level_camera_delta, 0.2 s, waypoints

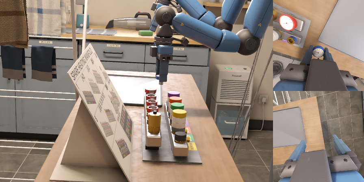R 93 245 2092, -34 94 1, 2 0 100, 94. L 109 358 1511, 0 100 0, -22 0 98, 38. Base. Camera 1338, 1 27 96, 100 -5 0

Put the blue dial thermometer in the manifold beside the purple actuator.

R500500500500500499500 L527512401499454500490 B500500500
